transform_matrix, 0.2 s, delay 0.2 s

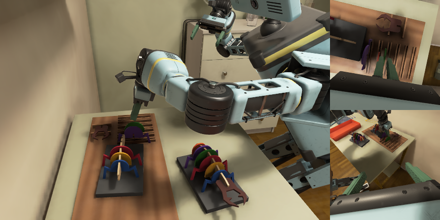R 382 -186 268, 32 73 -60, 94 -31 13, 110. L 601 220 85, 31 9 -95, 28 -96 0, 10. Base. Camera 369 927 519, 15 -86 -49, -98 -17 1
right matrix: 0.092 0.942 0.323 0.382 0.608 -0.310 0.731 -0.186 0.788 0.129 -0.602 0.268; gripper: 0.110
left matrix: 0.910 0.279 0.306 0.601 0.265 -0.960 0.085 0.220 0.317 0.003 -0.948 0.085; gripper: 0.010
base: 0.000 0.000 0.000

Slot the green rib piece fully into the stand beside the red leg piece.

right matrix: 0.093 0.942 0.323 0.382 0.608 -0.310 0.730 -0.186 0.788 0.129 -0.602 0.268
left matrix: 0.911 0.279 0.305 0.602 0.265 -0.960 0.086 0.220 0.317 0.002 -0.948 0.057
